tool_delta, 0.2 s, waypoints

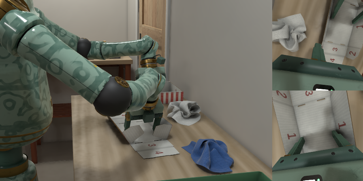R 19 427 1108, -13 91 40, 95 0 32, 94. L 69 361 1280, 11 92 -36, -95 0 -31, 0. Base. Camera 443, 0 25 97, 100 -1 0

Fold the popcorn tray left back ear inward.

R498500507500500500501 L487483497500499500500 B500500500
